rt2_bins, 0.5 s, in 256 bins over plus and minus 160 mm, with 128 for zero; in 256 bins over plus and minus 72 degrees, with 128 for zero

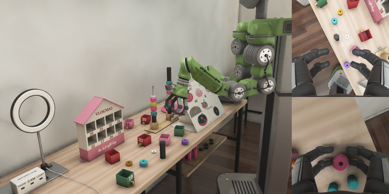R 316 -627 10, 21 -27 -94, -79 -61 0, 26, tips 18 -21 129, 18 20 128, -18 26 130, -18 -25 129. L 516 399 218, 29 19 -94, 54 -84 0, 52, tips 18 34 133, 18 -33 133, -18 -34 133, -18 34 133. Base. Camera 454 1598 674, 16 -94 -29, -99 -15 -4

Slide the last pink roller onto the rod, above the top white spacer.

0 129 129 144 128 128 128 189 128 124 130 128 133 131 128 132 131 128 123 130 128 128 128 128 128 128 150 128 128 128 128 128 128 128 128 128 128 128 128 128 128 128
